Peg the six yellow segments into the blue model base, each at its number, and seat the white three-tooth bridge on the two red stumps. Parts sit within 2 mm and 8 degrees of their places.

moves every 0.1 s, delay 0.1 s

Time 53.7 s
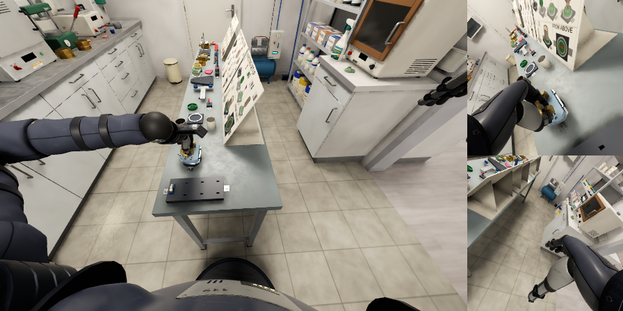C551 R604545310500600500511500599096t515488623i521606624m504606625r487607622l472604602e636529220 L460609347500600500495500400005t516468624i516440625m507455563r490457556l478458551e383551295 E506550

L499504501500499500500
L499506501
L499507500500499500500
L500507500
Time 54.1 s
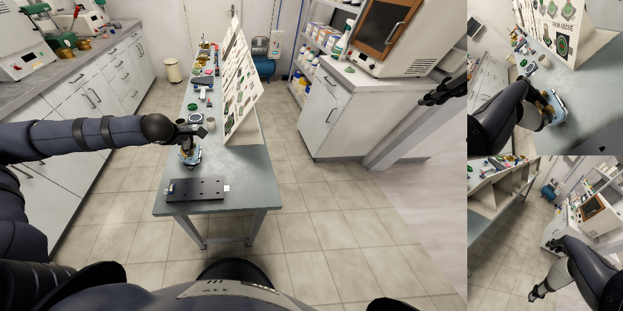C551 R604545310500600500511500599096t515488623i521606624m504606625r487607622l472604602e636529220 L460611348500600500496500400005t516468624i516440625m507455563r490457556l478458551e383552295 E506550

L500506500
L500506500
L500505500
L500505500
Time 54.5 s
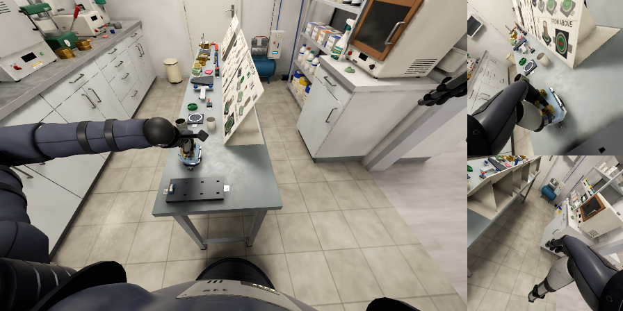C551 R604545310500600500511500599096t515488623i521606624m504606625r487607622l472604602e636529220 L460614348500600500496500400005t515468624i516440625m507455563r490457556l478458551e383553295 E506550

L500504499
L500504499
hold
hold
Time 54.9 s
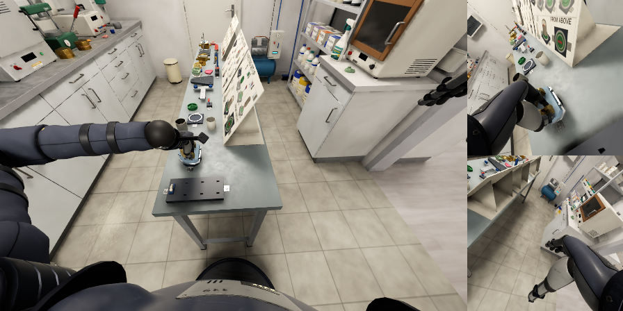C551 R604545310500600500511500599096t515488623i521606624m504606625r487607622l472604602e636529220 L460615347500600500496500400005t515468624i516440625m507455563r490457556l478458551e383554295 E506550

L500500500t500493498i501508497
L500499500t500498499i500503499
L500498500t500501500i500499500
L500495500t500502500i500498500
L500491500t500503500i500497500
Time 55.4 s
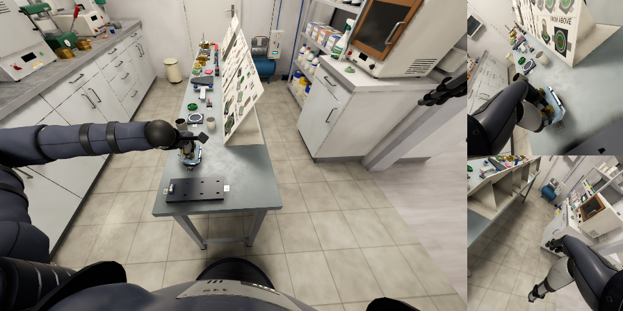C551 R604545310500600500511500599096t515488623i521606624m504606625r487607622l472604602e636529220 L460615347500600500496500400008t515469624i515439625m507455563r490457556l478458551e383554295 E506550

L500488499
L499486498500502500500t500501500i499497500m500500502r500501502l500501501
L498484496500506500500m500501505r500501504l501502503
L494485487500517500500i500499500l501502505e483492478
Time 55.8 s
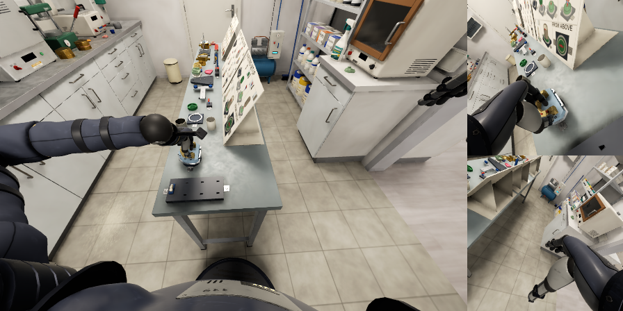C551 R604545310500600500511500599096t515488623i521606624m504606625r487607622l472604602e636529220 L460609347500600500492500400012t515472624i515435625m507456565r490459558l478459552e382552293 E506550

L490488478500529500500m500502505r500501506l500500504e475493464
L487493472500537500500m499500506l500500502e473497456
L486498470500540499500r500501505l500500502
L487503470500540499500m499499504r500500502
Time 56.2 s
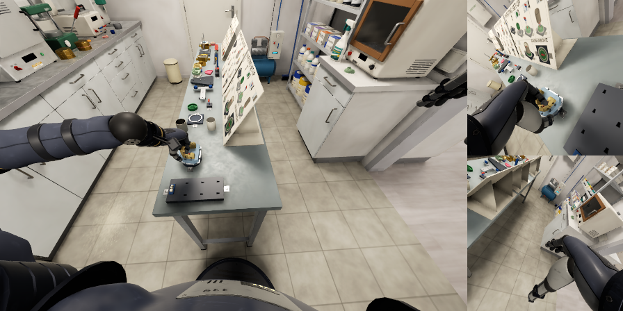C551 R604545310500600500511500599096t515488623i521606624m504606625r487607622l472604602e636530220 L456606338499600500452500412011t515472624i515434625m506457571r490460563l478460556e374551282 E506550

L488509471500539500500r500500502l500500502
L488513472500539500500
L488516473499538499500
L488519474499535499500l501500501
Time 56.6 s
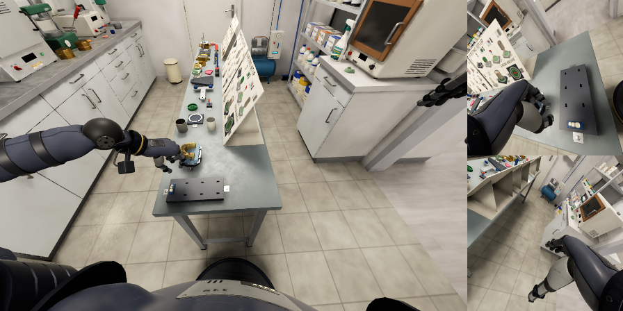C551 R604545310500600500511500599096t515488623i521606624m504606625r487607622l472604602e636530220 L450610325499600501412500453011t515472624i515434625m506457574r490460566l478460558e367552267 E506550

L490518479499530500500
L492515484499523500500
L496510489499515500500l500501501
L498507493500509500500
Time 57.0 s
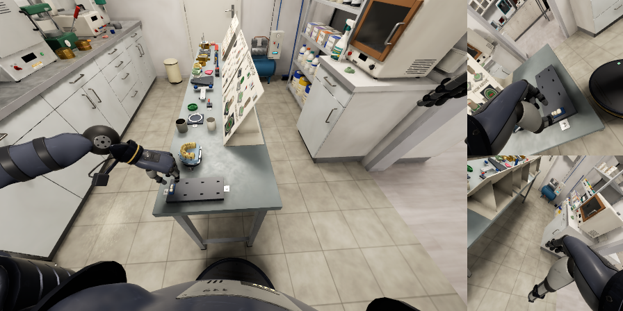C551 R604545310500600500511500599096t515488623i521606624m504606625r487607622l472604602e636530220 L446617317500600500400500490011t515472624i515434625m506457574r490460566l479460559e366553264 E506550

hold
L499501499
hold
hold
hold
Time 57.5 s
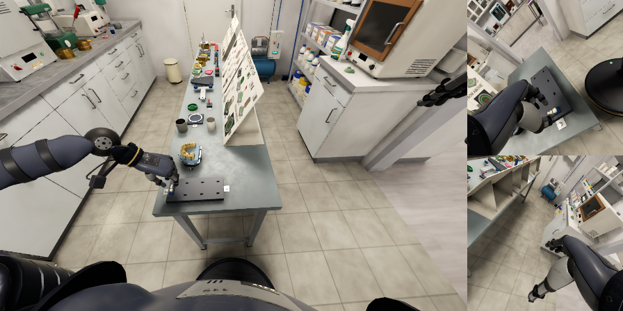C551 R604545310500600500511500599096t515488623i521606624m504606625r487607622l472604602e636530220 L446618316500600500400500496011t515472624i515434625m506457574r490460566l479461560e366554264 E506550

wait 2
L500503500
L500506500
L500509500
L500510500
L500509500
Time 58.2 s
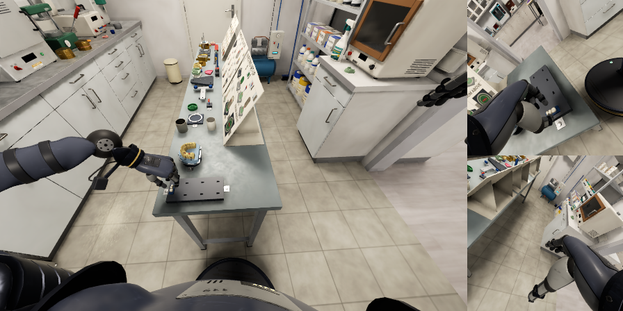C551 R604545310500600500511500599096t515488623i521606624m504606625r487607622l472604602e636530220 L446620316500600500400500496011t515472624i515434625m506457574r490460566l479461560e366554265 E506550

L500507500t500497500i500503500
L499505500t500496500i500504500
L499503500i500504500
L500501500t500497500i500504500
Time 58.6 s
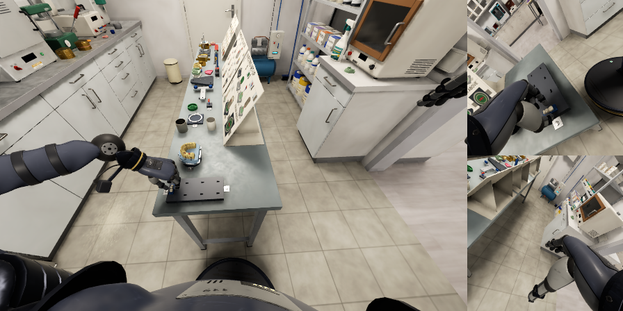C551 R604545310500600500511500599096t515488623i521606624m504606625r487607622l472604602e636530220 L446623316500600500400500496008t515469624i516436625m506457574r490460566l479461560e366555265 E506550

Lt500497500i500504500
Li500505500
L500500500t500497500
Lt500497501i500500499
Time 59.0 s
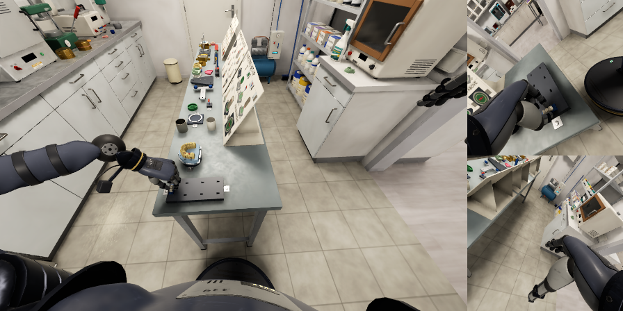C551 R604545310500600500511500599096t515488623i521606624m504606625r487607622l472604602e636530220 L446624316500600500400500496002t515466624i516441626m506457574r490460566l479461560e366555265 E506550

Lt500498499i501504498l500500499
Lt500495498i501508498m500500497r500500497l501500497
hold
L500498500t501494498i501506498m501500497r500500497l501500497
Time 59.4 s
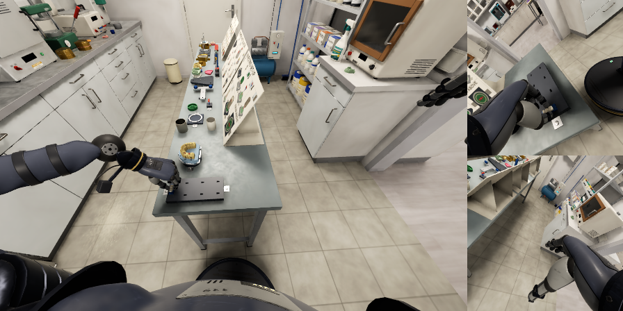C551 R604545310500600500511500599096t515488623i521606624m504606625r487607622l472604602e636530220 L446624316500600500400500496001t515465624i516443625m506456573r490460565l479461559e366555265 E506550

L500496500t501493498i501506498m501500497r500500497l500500497
L500493500m500500497r500500497
L500491499m500500497r500500497l500499498
L500491499
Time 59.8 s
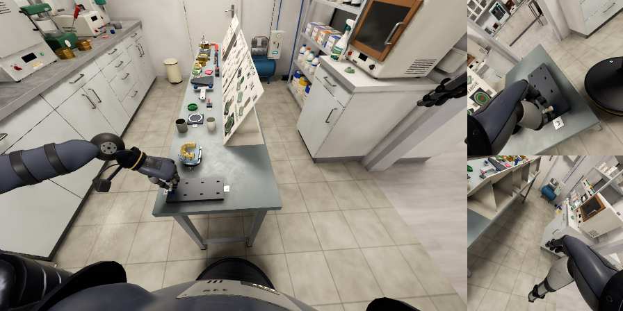C551 R604545310500600500511500599096t515488623i521606624m504606625r487607622l472604602e636530220 L446622316500600500400500496000t515465624i516443625m507456569r490460561l479461555e366554265 E506550

L500493500m500500497r500499498l500499498
hold
hold
Lm500499499r499499499l500499499
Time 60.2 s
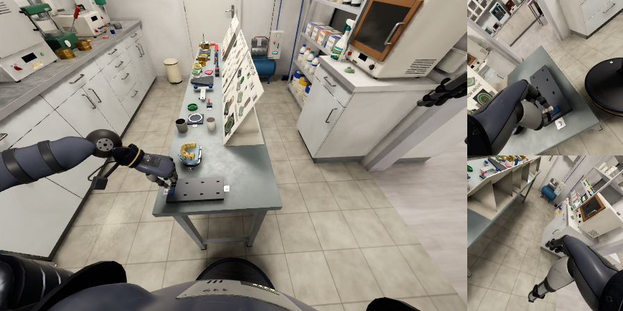C551 R604545310500600500511500599096t515488623i521606624m504606625r487607622l472604602e636530220 L446619316500600500400500496000t515465624i516443625m507456566r490459559l479460553e366554264 E506550

hold
L500499500
L501493502500498500500
L502486506500493500500
L505480516500481500500
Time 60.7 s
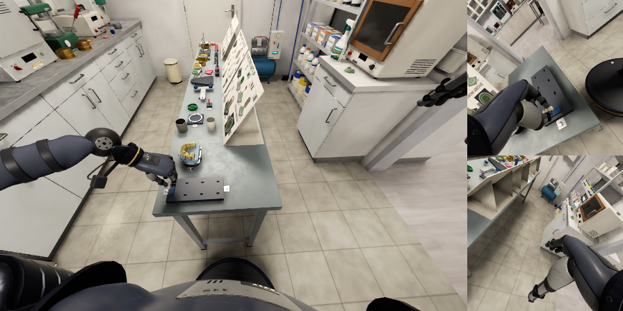C551 R604545310500600500511500599096t515488623i521606624m504606625r487607622l472604602e636530220 L446617317500600500400500493001t515465624i516443625m507455565r490458558l478459552e366554264 E506550

L508477525500469500500
L511480530500463500500
Re500501500 L511485533500461500500e505493517
L511489533500460500500
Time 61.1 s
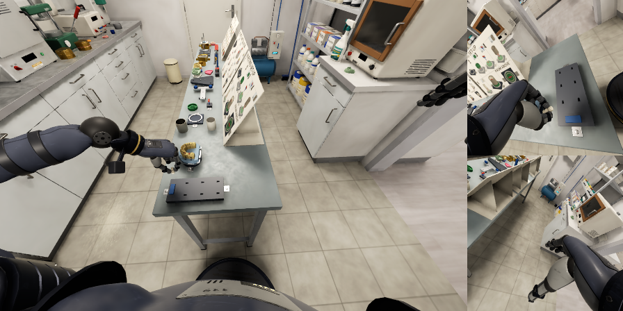C551 R604545310500600500511500599096t515488623i521606624m504606625r487607622l472604602e636530220 L449609327500600500413500450001t515465624i516443625m507455565r490458558l478459552e367553266 E506550

L511493533500459500500
L511497532501461500500
L510501529501465500500
L508504524501471500500
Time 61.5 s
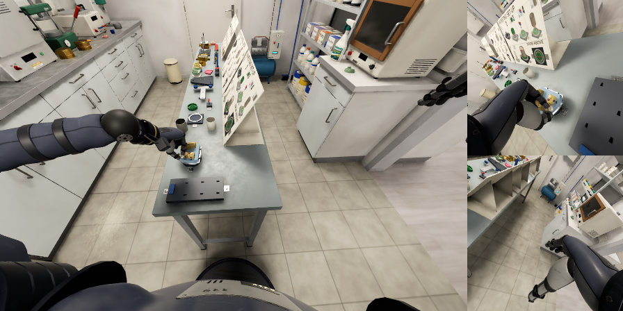C551 R604545310500600500511500599096t515488623i521606624m504606625r487607622l472604602e636529220 L455606342500600500459500409001t515465624i516443625m507455565r490458558l478459552e374550282 E506550

L505507517500479500500
L503507510500486501500
L501505505500493501500
hold
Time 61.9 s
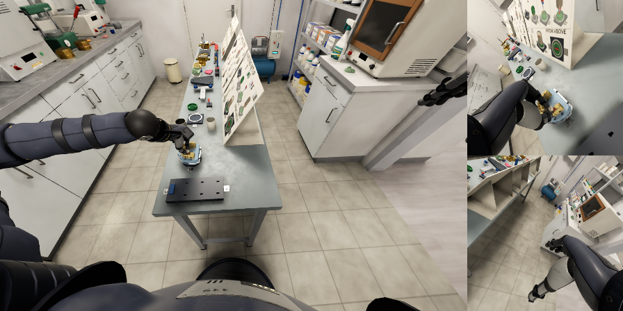C551 R604545310500600500511500599096t515488623i521606624m504606625r487607622l472604602e636529220 L456608348500600500481500402001t515465624i516443625m507455565r490458558l478459552e378551288 E506550

L500501500500499500500
hold
hold
hold
hold
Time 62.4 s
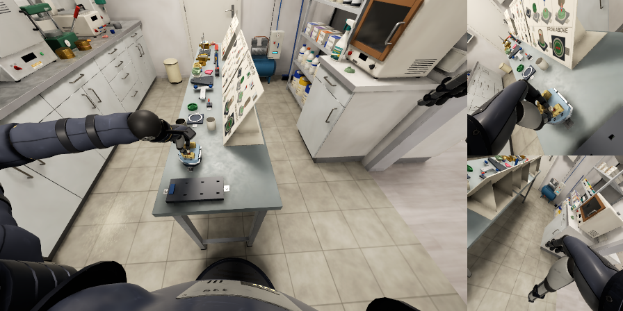C551 R604545310500600500511500599096t515488623i521606624m504606625r487607622l472604602e636529220 L456609348500600500482500402001t515465624i516443625m507455565r490458558l478459552e379551289 E506550

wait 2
L500501500
L500502500
L500503500
L500503501
L499503501
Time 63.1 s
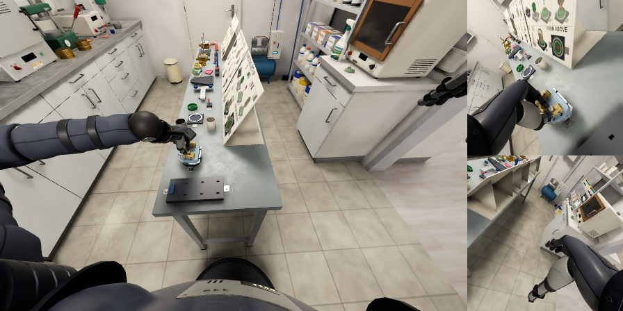C551 R604545310500600500511500599096t515488623i521606624m504606625r487607622l472604602e636529220 L456610348500600500482500402001t515465624i516443625m507455565r490458558l478459552e379552289 E506550

L499503500
L499502499t502493498r500499499
L500501498
hold
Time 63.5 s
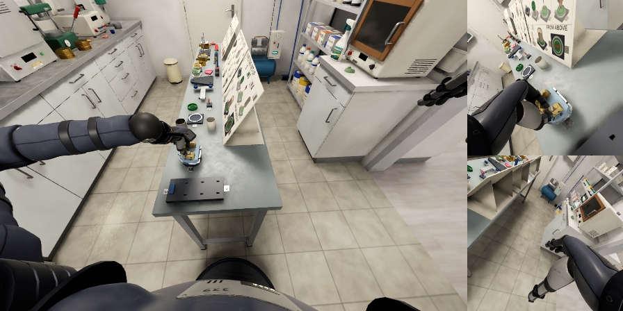C551 R604545310500600500511500599096t515488623i521606624m504606625r487607622l472604602e636529220 L456611348500600500482500402001t516465624i516443625m507455565r490458557l478459552e379552289 E506550

L502500500
L502501501
L501501502e500498502
Le500497500
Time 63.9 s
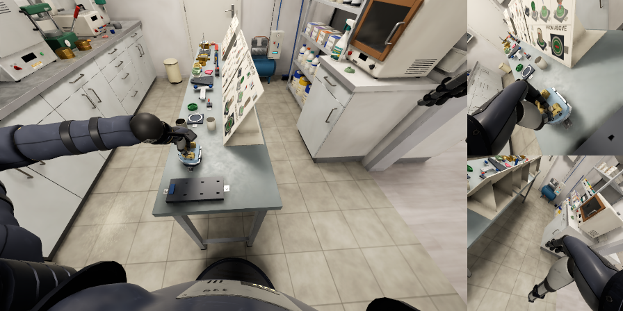C551 R604545310500600500511500599096t515488623i521606624m504606625r487607622l472604602e636529220 L457611348500600500482500402000t516465624i516443625m507455565r490458557l478459552e379552290 E506550

L499500501
L498501500
hold
L500501499
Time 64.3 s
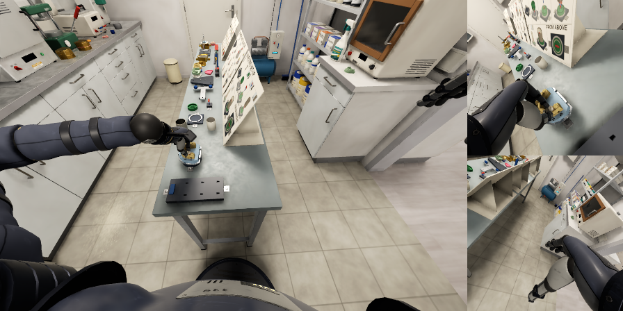C551 R604545310500600500511500599096t515488623i521606624m504606625r487607622l472604602e636530220 L456612348500600500482500402000t516465624i516443625m507455565r490458557l478459552e379552289 E506550

hold
hold
L501500500
hold
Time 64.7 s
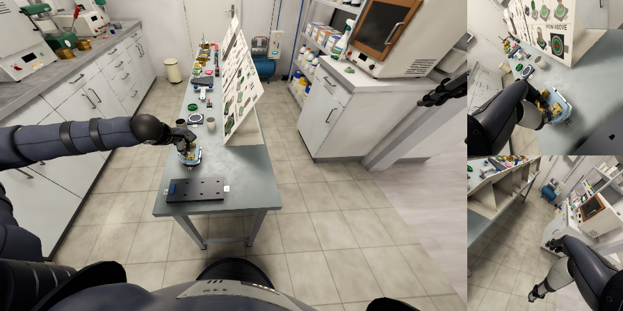C551 R604545310500600500511500599096t515488623i521606624m504606625r487607622l472604602e636530220 L456612348500600500482500402001t516465624i516443625m507455565r490458557l478459552e379552289 E506550

hold
hold
L500501500
hold
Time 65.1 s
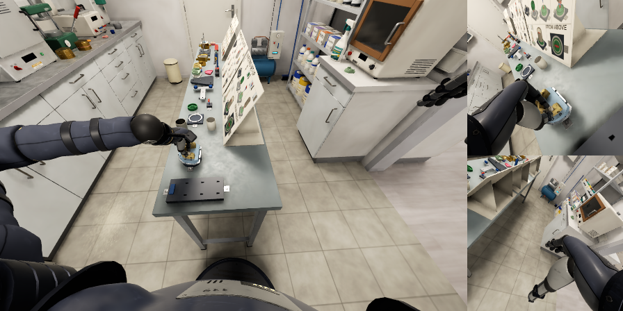C551 R604545310500600500511500599096t515488623i521606624m504606625r487607622l472604602e636530220 L456612348500600500482500402001t516465624i516443625m507455565r490458557l478459552e379552290 E506550

L500502500
Lt500495499i501504499
Lt500498500i500501500
Lt500501500i500499500
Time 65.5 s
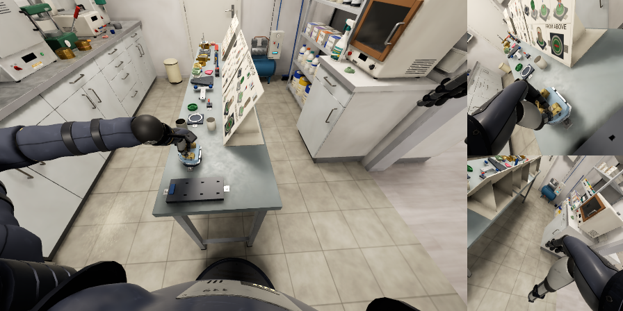C551 R604545310500600500511500599096t515488623i521606624m504606625r487607622l472604602e636530220 L456612348500600500482500402001t516465624i516443625m507455565r490458557l478459552e379552290 E506550

Lt500502500i499498500
Lt500503500i499497500
Lt500504500i499496500
Lt500504500i500494500m500500502r500500503l500500502
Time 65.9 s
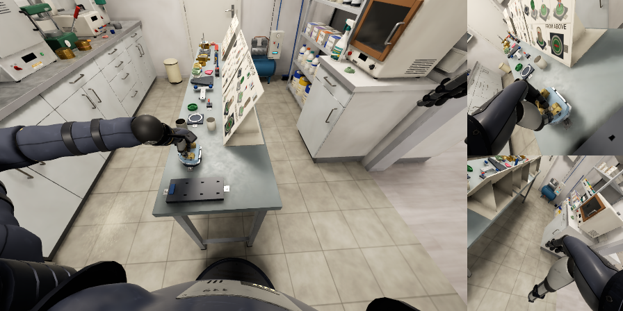C551 R604545310500600500511500599096t515488623i521606624m504606625r487607622l472604602e636530220 L456612348500600500482500402005t516468624i516440626m507455565r490458557l478459552e379552290 E506550

Li500495500m500501507r500501504l500501503
Lt500502500r500501503
Lm500499504r500503504l501502504
Lm500500502r500502504
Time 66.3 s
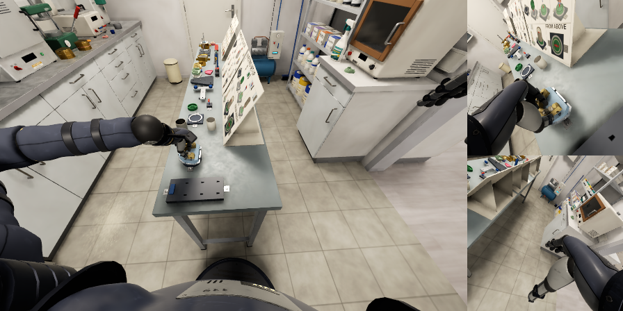C551 R604545310500600500511500599096t515488623i521606624m504606625r487607622l472604602e636530220 L456612348500600500482500402011t516471624i516435626m507456571r490459561l478460555e379552290 E506550

Lm499500502l501501503
L500499500r500500502
L500498500m500500502l500500502
L500497500r500499501
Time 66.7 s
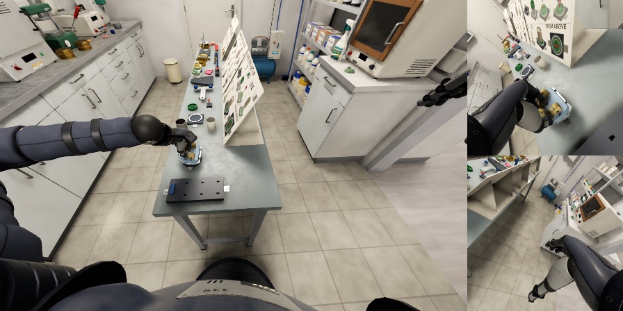C551 R604545310500600500511500599096t515488623i521606624m504606625r487607622l472604602e636530220 L456612348500600500482500402011t515472624i516435626m506456573r490461565l479461558e379552290 E506550

L500491499r500499501
L499483499t499505500i499496500
L496476497t499513500i499487500
L492474493
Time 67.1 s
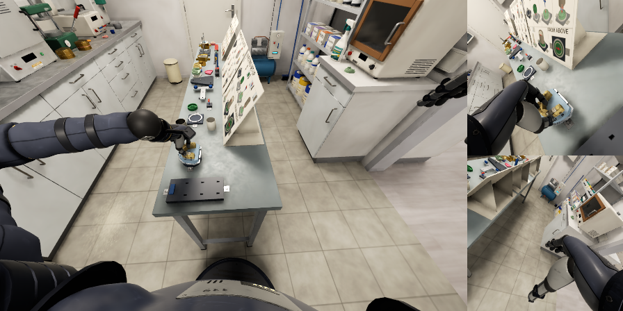C551 R604545310500600500511500599096t515488623i521606624m504606625r487607622l472604602e636530220 L456607348500600500482500402015t515474624i515432626m506456574r490460566l478461560e378551289 E506550

L485474488t500508500
L480478483
L478483481
L479489482
